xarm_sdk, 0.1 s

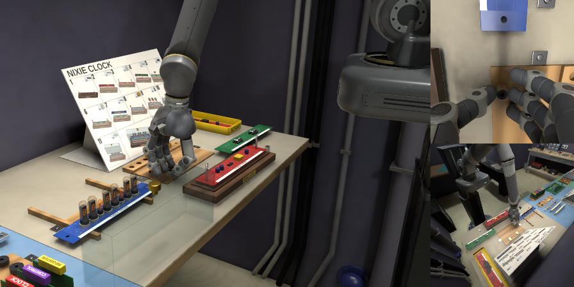R 571 45 33, 11 -3 -99, 96 -25 11, 15, tips 0 -20 176, 30 18 178, 0 18 178, -30 18 178. Base. Camera 135 1078 541, 27 -89 -36, -95 -30 3
arm.set_servo_cartesian([571.4, 44.8, 32.6, 173.7, 0.0, 75.5])
arm.set_gripper_position(85)
arm.move_thumb(0.0, -20.3, 176.0)
arm.move_index(30.3, 18.3, 178.1)
arm.move_middle(0.0, 18.2, 178.3)
arm.move_ring(-30.3, 17.7, 178.3)
base.move(0.0, 0.0, 0.0)

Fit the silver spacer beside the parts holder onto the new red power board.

arm.set_servo_cartesian([571.2, 44.9, 32.9, 173.7, 0.0, 75.5])
arm.set_gripper_position(71)
arm.move_thumb(0.0, -17.9, 175.1)
arm.move_index(30.3, 17.4, 178.0)
arm.move_middle(0.0, 17.1, 178.2)
arm.move_ring(-30.3, 15.8, 178.3)
base.move(-0.1, 0.0, 0.0)
